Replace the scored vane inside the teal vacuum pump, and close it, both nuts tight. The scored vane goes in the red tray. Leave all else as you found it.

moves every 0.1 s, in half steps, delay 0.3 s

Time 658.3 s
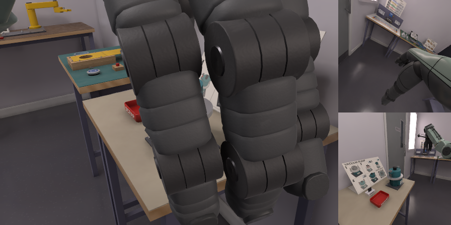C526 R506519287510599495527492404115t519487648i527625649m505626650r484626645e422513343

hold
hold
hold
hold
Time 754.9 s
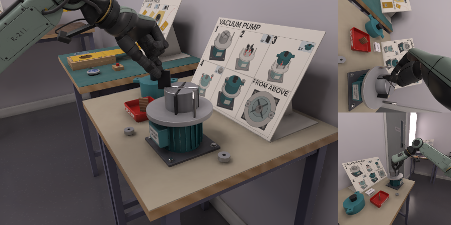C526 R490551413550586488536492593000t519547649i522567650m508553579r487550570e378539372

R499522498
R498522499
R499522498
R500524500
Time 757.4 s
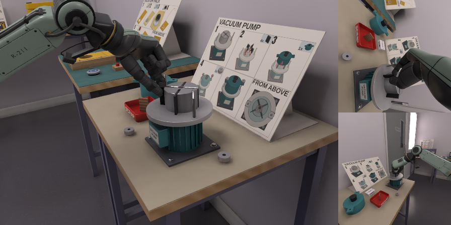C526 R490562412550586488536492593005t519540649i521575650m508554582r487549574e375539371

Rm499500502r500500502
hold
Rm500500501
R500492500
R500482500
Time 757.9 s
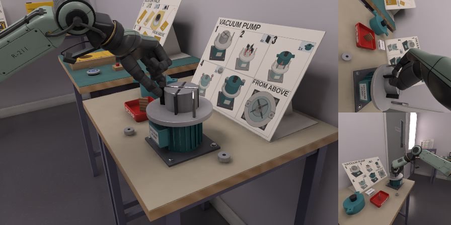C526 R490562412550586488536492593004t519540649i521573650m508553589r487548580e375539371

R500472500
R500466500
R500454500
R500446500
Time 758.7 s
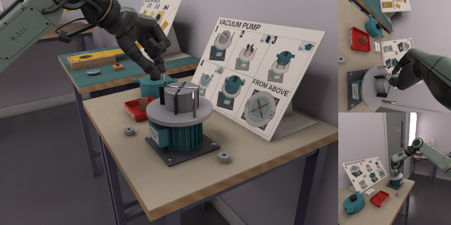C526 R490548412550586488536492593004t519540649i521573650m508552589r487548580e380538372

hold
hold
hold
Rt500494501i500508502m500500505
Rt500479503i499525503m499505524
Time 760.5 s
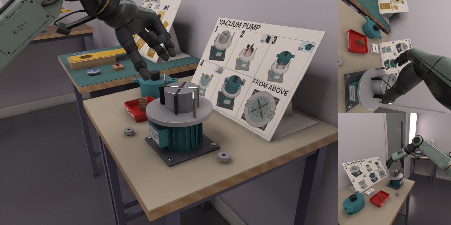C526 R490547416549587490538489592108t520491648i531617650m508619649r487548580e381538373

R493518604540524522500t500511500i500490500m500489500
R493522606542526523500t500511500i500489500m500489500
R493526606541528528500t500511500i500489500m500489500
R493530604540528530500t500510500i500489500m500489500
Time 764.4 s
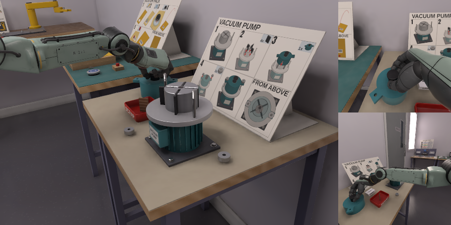C526 R481581500491580559597492525034t520530649i531586650m508581649r487548580e394528399

Rt503532489i498484496m499487493r500500496
Rt503534488i498483496m499485494
Rm499485494r500500497
Rt503530490i498484496m500486495r500500497
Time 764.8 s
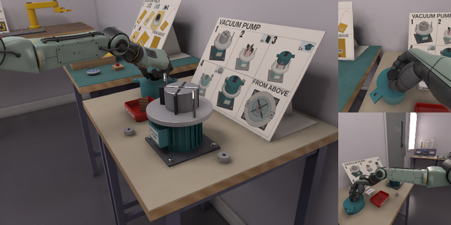C526 R481581500491580559597492525030t520533648i531584650m508579649r487548577e394528399

Rt502523493i498488497m500489496r500500497
Rr500501497
Rr500501497
R500492500r500501497
R500480500
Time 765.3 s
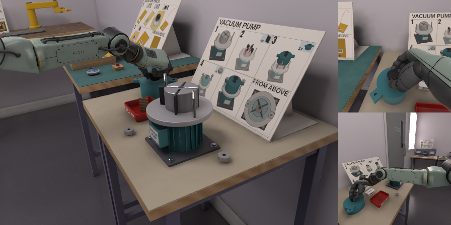C526 R481581500491580559597492525030t519533648i531584650m508579649r487549572e394528399

R501458498t503525493i499487497r500501497
R501436496500504500500t505528491i499485497m500486495
R502422485498508501500t505532489i498484496m500485494r500501498
R505410467498512501500t505533488i498483495m500484493r500501499
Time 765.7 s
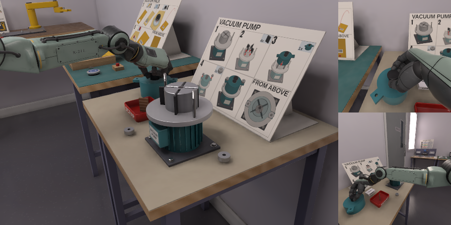C526 R481578500491581559597492525030t518533648i530583650m508580649r487550569e393529399

R509408452498516499500
R512416440496516501500r500501500
R513426432496518501500
R516432425498518499500
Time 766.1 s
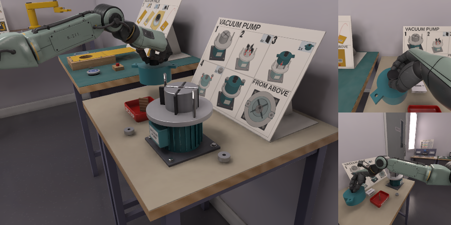C526 R483561493497582558598493516029t518533648i531583650m508579649r486551567e390531396

R514440419498518501500
R515444416498518501500
R517450414498520499500t506533488m499484493
R516456412498520501500
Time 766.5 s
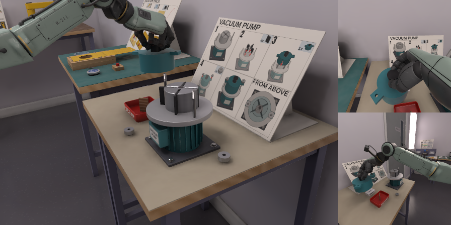C526 R486547477504583556600493502029t518533648i531583650m508579649r486552567e389533391

R518458411498520501500
R519462409498520499500
R518466405499520498500
R516470406500520500500
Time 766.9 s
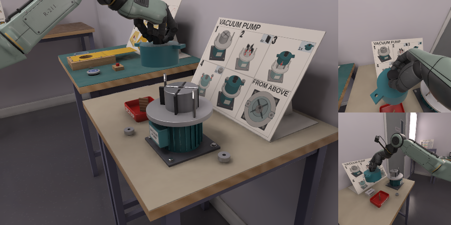C526 R490538458513583554599493487029t519533648i531583650m508579649r486552567e388534387

R516474406500520500500
R518478405499522498500
R518484405501524498500
R516492404501524498500
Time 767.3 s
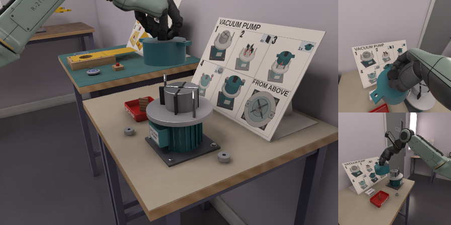C526 R495532438521583551596493472029t519533648i531583650m508579649r486552567e387535381

R516502406501524498500t507533488
R516516412503526497500
R512526432504522499500
R504528463504516499500
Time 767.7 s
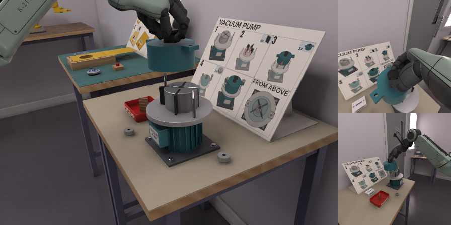C526 R499531417531582548589492455029t519533648i531583650m508579649r486552567e385537376

R500520485501510498500
hold
R498498499
hold
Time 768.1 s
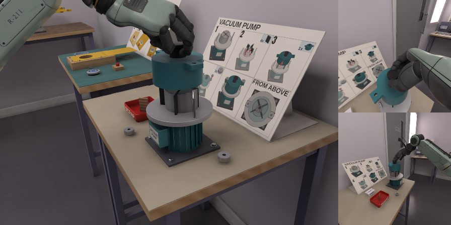C526 R501538407538580546583493444029t520533648i531583650m508579649r486552567e380538374

hold
hold
R498494501
hold
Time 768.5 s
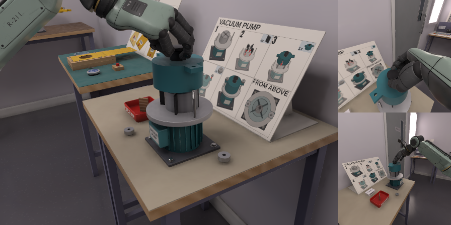C526 R501538407538580545582492444029t520533648i531583650m508579649r486552567e380538374

R498494499
hold
hold
R496500499499500498500
R493506498
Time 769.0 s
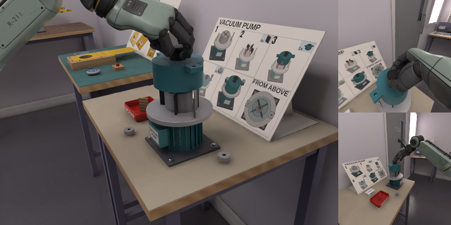C526 R501538407538580545582492444029t520533648i531583650m508579649r486552567e380538374

R493508498501500498500
R498508499
R498510499
R498510499
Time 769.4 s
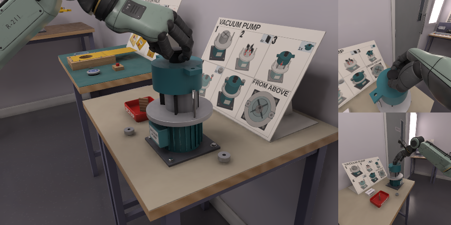C526 R501540407539580545582491444029t520533648i531583650m508579649r486552567e378539373

R498514499
R498518499
R498516499
R498514499
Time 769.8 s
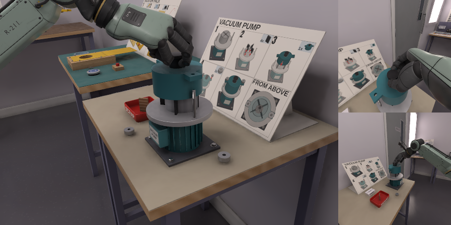C526 R501543407539580546582491444029t520533648i531583650m508579649r486552567e376539372

hold
R498498499
hold
hold
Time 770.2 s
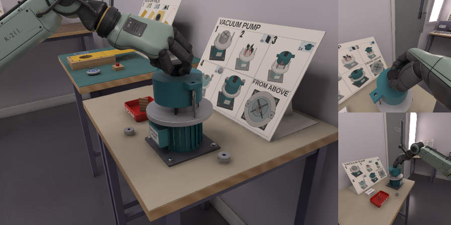C526 R501547407540580546582491444029t520533648i531583650m508579649r486552567e375539372

R499498498499498498500
R499502498
R499504498
R498504501t504533488
R498504501
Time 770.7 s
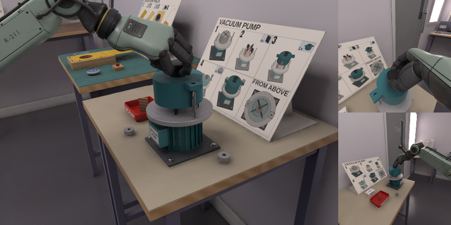C526 R501548407540580546583491445029t520533648i531583650m508579649r486552567e374539372

R498504499
hold
R498496499
hold
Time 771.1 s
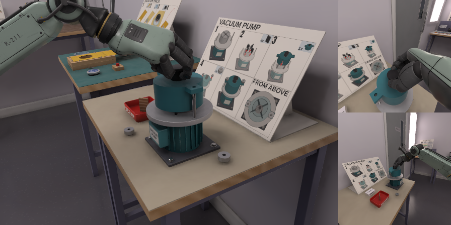C526 R501550407540580546583491445029t520533648i531583650m508579649r486552567e374540372

hold
R498502499
R498508499
R498510499
R499506498
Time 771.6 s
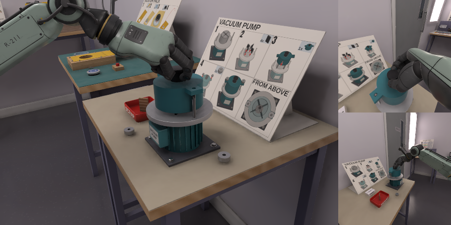C526 R501551407540580546583491444029t520533648i531583650m508579649r486552567e373540372

hold
hold
R498500501t503525492i498487496m500488495
Rt501509498i499496499m500496499
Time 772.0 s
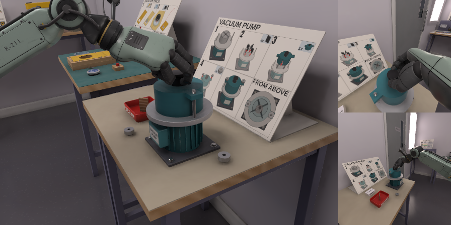C526 R501553407540580546583491444029t520533648i531583650m508579649r486552567e373540371

Rt500499500i500501500m500501500
hold
Rt500499500
Ri500501500m500501500
Rt500497500i500502500m500502500
Rt500492500i500507500m500507500r500499503
Rt500492500m500508500r500499506
Rt500495500i500503500m500505500r500499506
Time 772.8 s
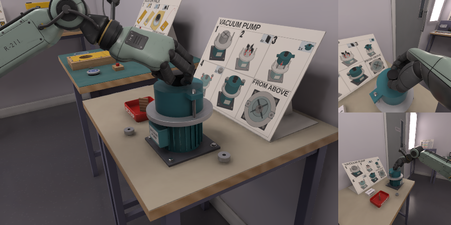C526 R501553407540579546583491444035t520530649i531586650m508582650r486552567e373540371

Ri500499500r500499507
Ri500498500r500499506
Ri500497500r500498505
hold
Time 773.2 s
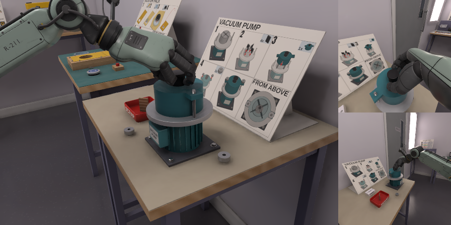C526 R501553407540579546583491445048t520523649i531591650m508589650r487550574e373540371

hold
Rt500501500r500500501
hold
R502502499
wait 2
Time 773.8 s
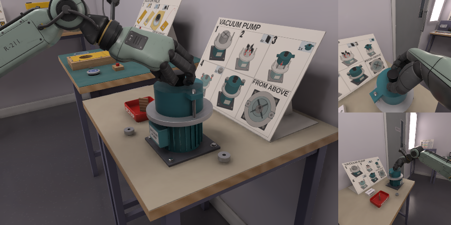C526 R501553407540580546583491444046t520523649i531588650m508589650r487548579e373540371

hold
R500486500t500503500i500497500m500497500
R500470500t500508499i499496499m500496499r500500499
R500458500496496499500t500501500i500499500m500499500r500499500
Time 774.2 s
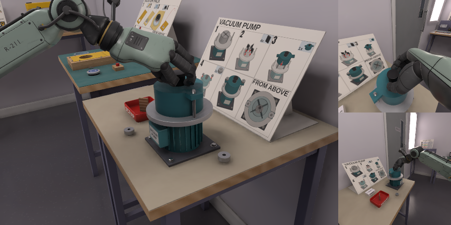C526 R501554407540580546583491444046t520524649i531588650m508589650r487549580e373540371

R502456499491490498500t500502500i500498500m500499500r500499500
R507460496479476498500t501512498i499493499m500494499r500500498
R515470494465460495500t500499500i500499500m500499500r500501500
R519478493463454496500i500502500
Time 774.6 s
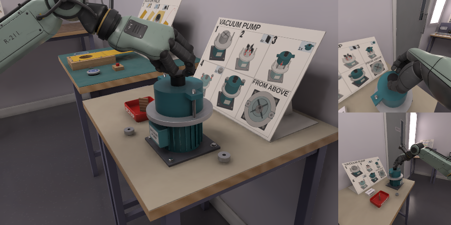C526 R501545407539581545584488448040t520527648i531586650m508586649r487548580e375539372

R521486488466452497500
R523490485466450499500r500500501
R525494485467450501500
R527500484468446503500
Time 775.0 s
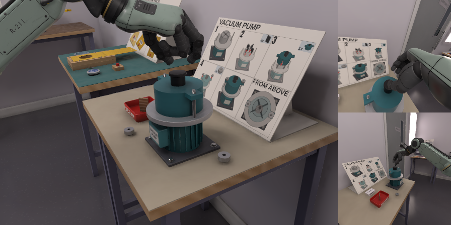C526 R504541404528590533596476483038t520528648i531585650m508585649r487549579e384537372

R530506483468444505500
R534514480471444508500
R535520477472442512500
R536530475476446511500
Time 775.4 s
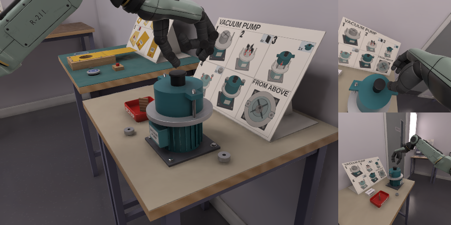C526 R510541400516597518594479529040t520527648i531586650m508585649r487549580e398532370

R536540475482454509500
R535550475486462510500
R536568473492478507500
R535588471
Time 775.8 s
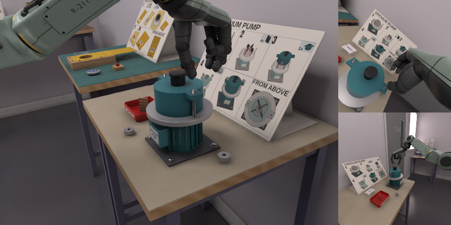C526 R517548395503600504575495566040t520527648i531586650m508585649r487549580e416522367

R527600478
R520604484
R513602488
R507594494
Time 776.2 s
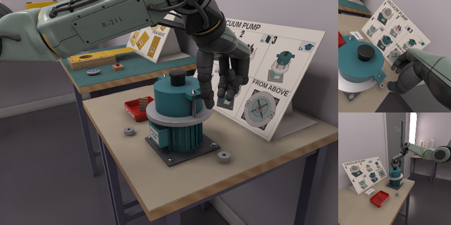C526 R525567389499600500568501574040t520527648i531586650m508585649r487549580e423516365

R503570497
R502544499
R500520500
hold
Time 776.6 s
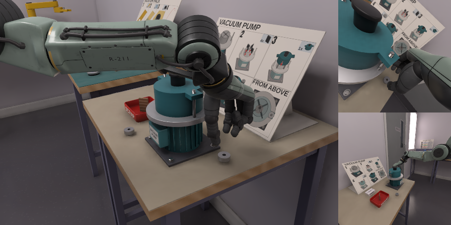C526 R527586387499600500568501573040t520527648i531586650m508585649r487549580e426513364

hold
R501514502
R501526502
R501530502
